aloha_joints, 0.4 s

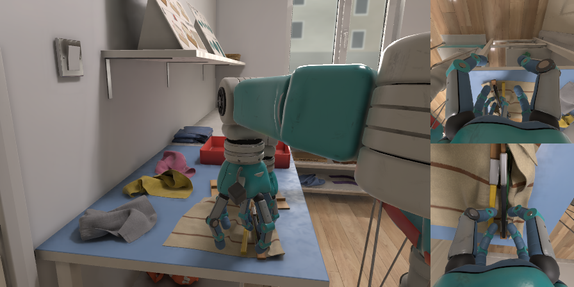R joints 96 14 -76 83 88 -89 -55, 414 57 42, 2 -5 -100, -81 59 -4, 29, tips 0 -21 123, 21 0 123, 0 21 123, -21 0 123. L joints 92 67 -75 114 -80 87 112, 432 228 112, 0 0 -100, 71 70 0, 69, tips 0 42 123, 41 0 123, 0 -41 123, -41 0 123. Torso joints 298. Base. Camera 398 663 371, 17 -95 -24, -98 -18 0
[1.608, 1.166, -1.310, 1.997, -1.398, 1.512, 1.952, 0.55, 0.000, 0.042, 0.123, 0.041, 0.000, 0.123, 0.000, -0.041, 0.123, -0.041, 0.000, 0.123, 1.672, 0.239, -1.334, 1.450, 1.537, -1.553, -0.968, 0.23, 0.000, -0.021, 0.123, 0.021, 0.000, 0.123, 0.000, 0.021, 0.123, -0.021, 0.000, 0.123, 0.298, 0.000, 0.000, 0.000]

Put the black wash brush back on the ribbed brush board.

[1.608, 1.166, -1.310, 1.997, -1.398, 1.512, 1.952, 0.56, 0.000, 0.042, 0.123, 0.042, 0.000, 0.123, 0.000, -0.042, 0.123, -0.042, 0.000, 0.123, 1.645, 0.235, -1.353, 1.449, 1.513, -1.533, -0.969, 0.23, 0.000, -0.021, 0.123, 0.021, 0.000, 0.123, 0.000, 0.021, 0.123, -0.020, 0.000, 0.123, 0.298, 0.000, 0.000, 0.000]
